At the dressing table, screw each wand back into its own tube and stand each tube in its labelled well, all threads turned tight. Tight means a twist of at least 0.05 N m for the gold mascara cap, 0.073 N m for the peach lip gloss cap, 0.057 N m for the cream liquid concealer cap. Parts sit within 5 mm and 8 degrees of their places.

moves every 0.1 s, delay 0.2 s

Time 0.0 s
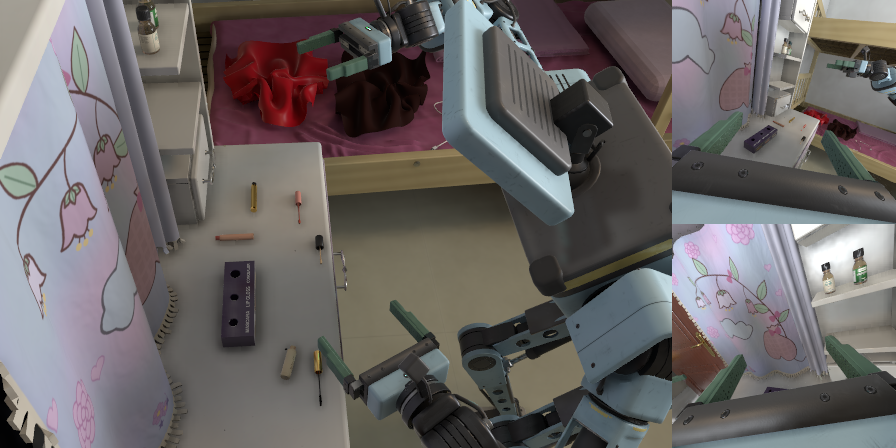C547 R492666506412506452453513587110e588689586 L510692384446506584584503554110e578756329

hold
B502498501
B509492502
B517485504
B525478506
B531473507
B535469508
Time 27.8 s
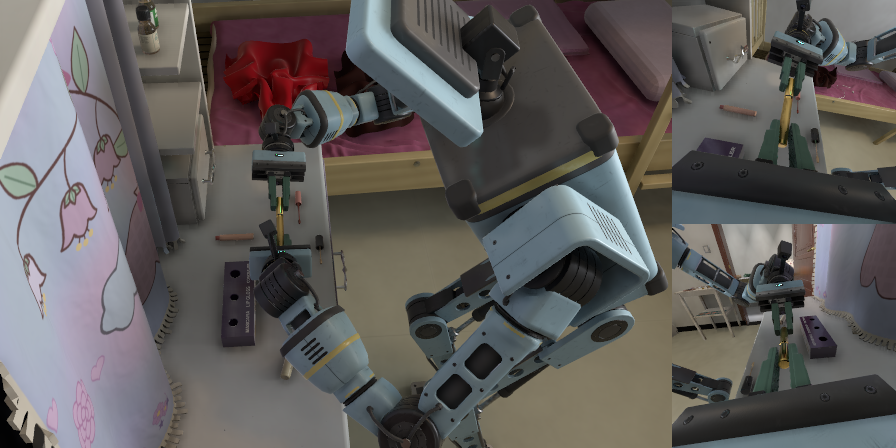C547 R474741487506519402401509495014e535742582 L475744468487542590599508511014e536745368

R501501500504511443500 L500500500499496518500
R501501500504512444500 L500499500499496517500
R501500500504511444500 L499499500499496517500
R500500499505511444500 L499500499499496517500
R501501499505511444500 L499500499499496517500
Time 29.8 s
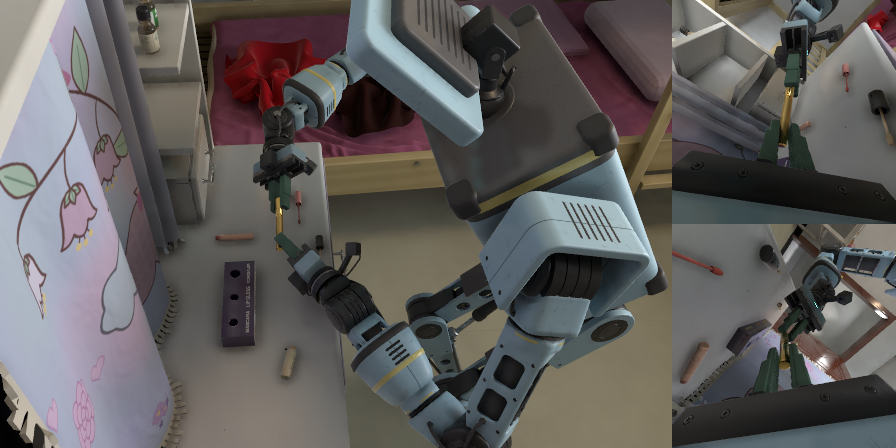C547 R474741486506520402577437492015e524715594 L476745468438503578530593520014e562759370

hold
hold
hold
R500500500500500500490 L500500500500500500520
hold
L500500500
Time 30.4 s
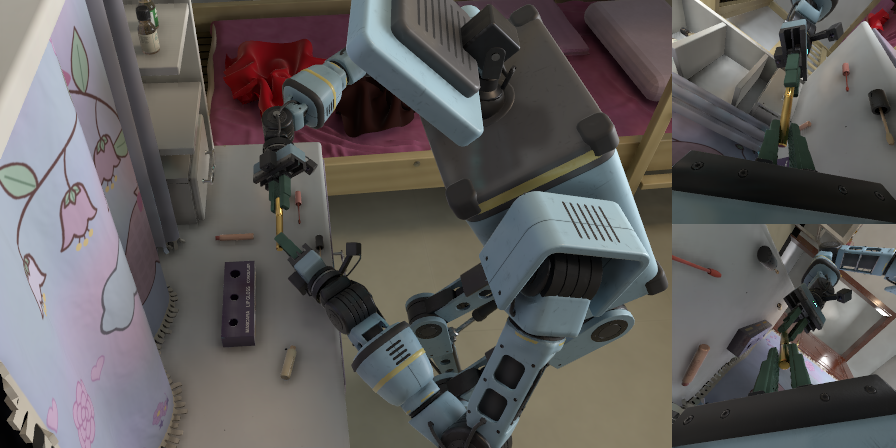C547 R474741486506519402577437492014e524716594 L476745468438503578530593520020e562759370

hold
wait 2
R500498506501500501500 L501500498
R499496511503499504500 L502501494
R496493509508497511500 L505501486e510498490
R493491501513495518500 L508500478501500498503
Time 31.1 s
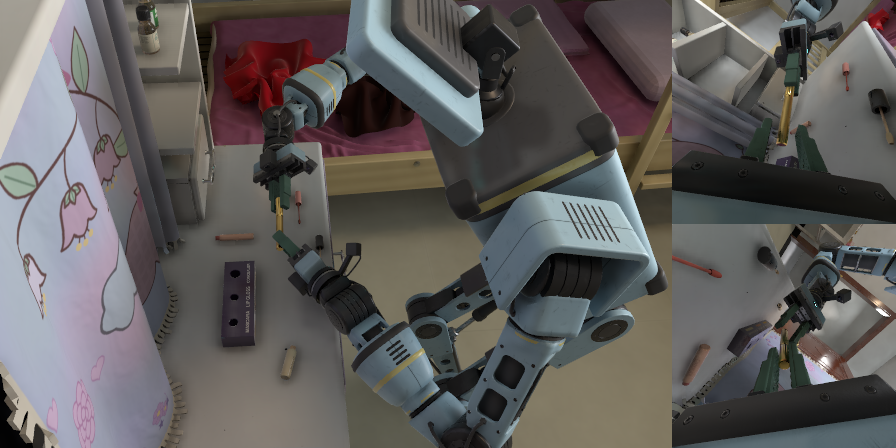C547 R474741488506521402578438491014e525714595 L476745467438503578530593520034e563758369

R491489487517491524500 L507496469502501493500
R491488476520488528500 L505490461504502487504
R490487469521485528500 L501482459505502482500
R490488466521483527500 L498475461505502479500
R490489464521481526500 L495471464505502478500e488461463
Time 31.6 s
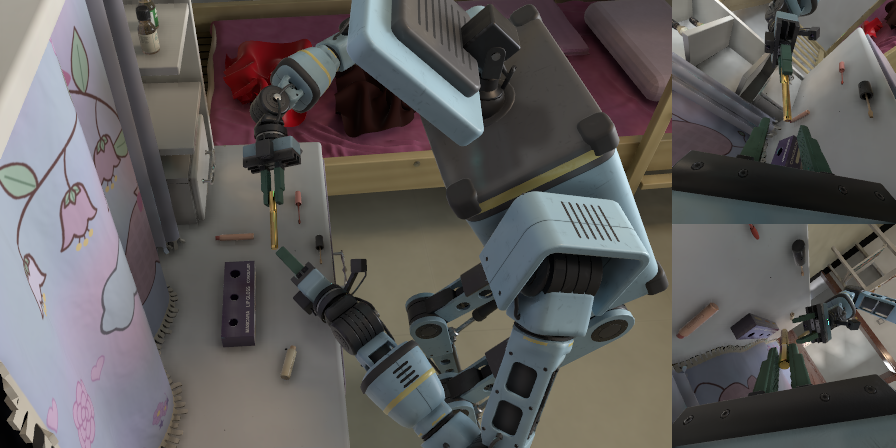C547 R470734480506553416598482496014e512705589 L479741449440510579546585525040e566749352

R491489463521480524500 L494469465504501477505e487460467
R492489463521478522500 L494468466503500476500e488462474
R492490462520477521500 L494467468502499476503
R491490461520476520500 L493466468501499477500
R491491461521476518500 L494466469501499477503
